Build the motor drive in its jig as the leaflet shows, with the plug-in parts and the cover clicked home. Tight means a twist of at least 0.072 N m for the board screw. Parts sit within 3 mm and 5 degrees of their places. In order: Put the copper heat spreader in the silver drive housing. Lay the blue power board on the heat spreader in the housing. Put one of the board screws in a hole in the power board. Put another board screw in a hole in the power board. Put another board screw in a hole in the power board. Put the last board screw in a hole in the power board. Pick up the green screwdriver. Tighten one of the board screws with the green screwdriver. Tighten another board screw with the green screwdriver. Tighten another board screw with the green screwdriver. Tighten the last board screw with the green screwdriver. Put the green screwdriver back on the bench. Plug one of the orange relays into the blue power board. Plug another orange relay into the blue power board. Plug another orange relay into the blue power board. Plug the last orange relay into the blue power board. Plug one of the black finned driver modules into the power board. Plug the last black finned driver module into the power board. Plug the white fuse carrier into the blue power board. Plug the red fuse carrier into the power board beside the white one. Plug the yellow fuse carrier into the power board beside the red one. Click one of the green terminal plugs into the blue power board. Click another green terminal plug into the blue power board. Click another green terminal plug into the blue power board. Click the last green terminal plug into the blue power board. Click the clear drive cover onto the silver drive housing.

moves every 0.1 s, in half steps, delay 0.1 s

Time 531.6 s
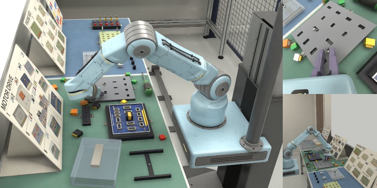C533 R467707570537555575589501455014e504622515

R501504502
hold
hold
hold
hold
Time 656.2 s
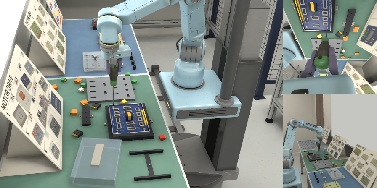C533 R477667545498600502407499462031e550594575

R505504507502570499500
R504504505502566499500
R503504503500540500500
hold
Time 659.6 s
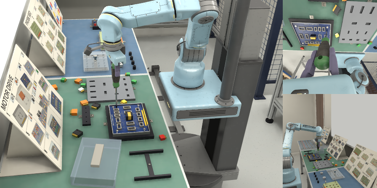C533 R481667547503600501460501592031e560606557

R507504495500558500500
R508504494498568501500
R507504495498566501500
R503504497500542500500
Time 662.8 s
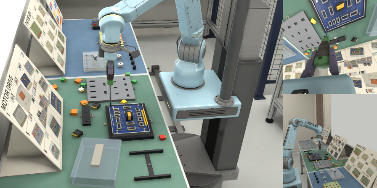C533 R477666542496600500499500400031e545591584

R500508500
R500508500502504499500
R497506503502528499500
R496504506500556500500
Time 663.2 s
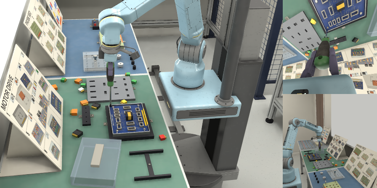C533 R477667542497600501495500400031e544591583

R496504506500568500500
R498504505502564499500e512510478
R500504504502542499500
hold
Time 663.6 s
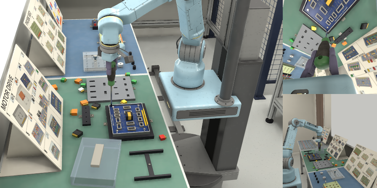C533 R477667543497600502451500413031e546592580

hold
hold
R500504504502528499500
R499506507501558497500
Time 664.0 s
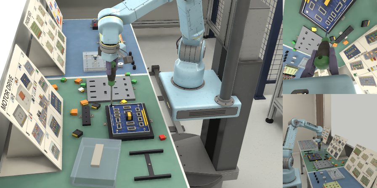C533 R477667543497600502447499415031e547592580

R501506508501570497500
R503506507502564499500
R502506506502540499500
R502506504503514497500
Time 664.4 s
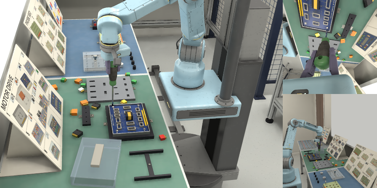C533 R477667544497600502414499448031e549594577

hold
hold
R503498501
R503492501
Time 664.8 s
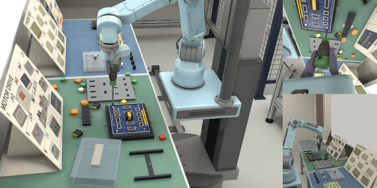C533 R476667544498600502413499451031e549594576

R499492503
R499496503
R500502500
R500506500
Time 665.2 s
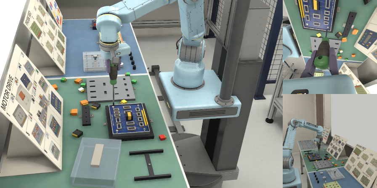C533 R477666545499600502413500451031e548594577

R500508500
R499508503
hold
hold
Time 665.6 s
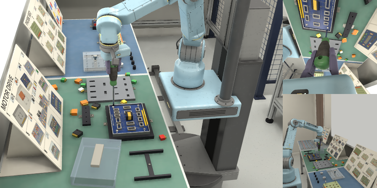C533 R477667545499600502413500451031e548594576

hold
R502504504503530501500
R502504506503558501500e516512476
R505504507502568499500
R507504506502564499500
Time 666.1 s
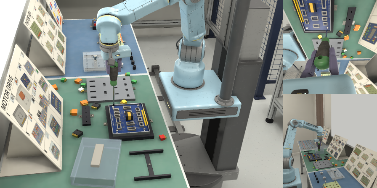C533 R477667545499600502404500471031e550595574

R503504503500540500500
hold
hold
R502498499
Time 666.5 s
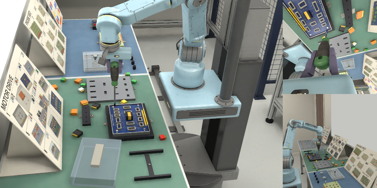C533 R477667546500600503400500501031e552596571

R502492499
R500490500
hold
R500502500
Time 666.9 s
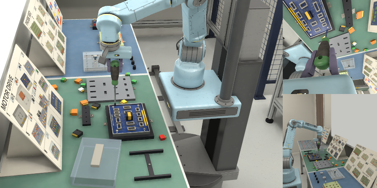C533 R478666546500600503400500501031e552596572

R500506500
R500508500
R500508500
hold
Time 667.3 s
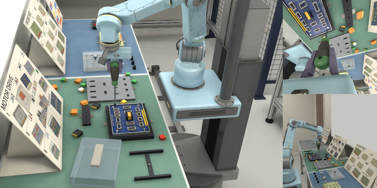C533 R477667546500600503400500501031e552596571

hold
R502504504500530500500
R504504505500558500500
R508504503502570499500
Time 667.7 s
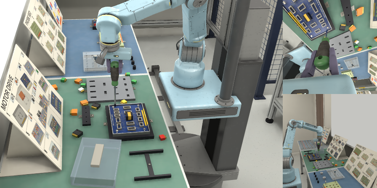C533 R478667547501600502401500516031e552597571

R507504501502564499500
R504504500500540500500
hold
hold
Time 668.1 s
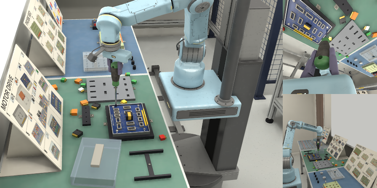C533 R479667547502600503414500551031e555599566

R502496499
R502490499
hold
hold
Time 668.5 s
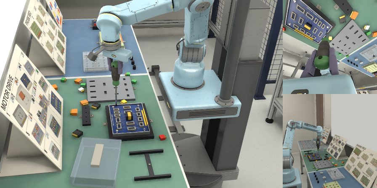C533 R479666547502600502414500551031e555599567

R499502498
R500506500
R500508500
R500506500
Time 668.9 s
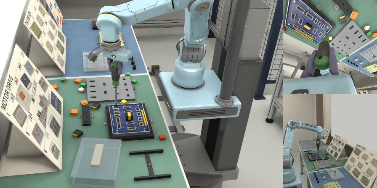C533 R479667547502600502414500551031e555599566

R500504500
hold
hold
R503504501500530500500e509512481
R507504501500558500500
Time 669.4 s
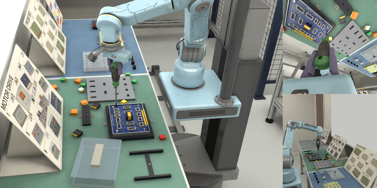C533 R479667547502600502414500551031e555599566

R511504500500568500500
R509504501500566500500
R504504498500540500500
R501504497500514500500
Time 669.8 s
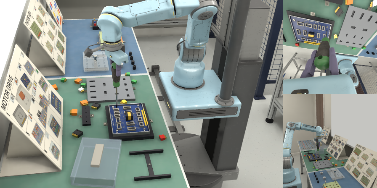C533 R481667547503600501449501586031e559604560

hold
hold
R504504498498528501500
R507504497498558501500
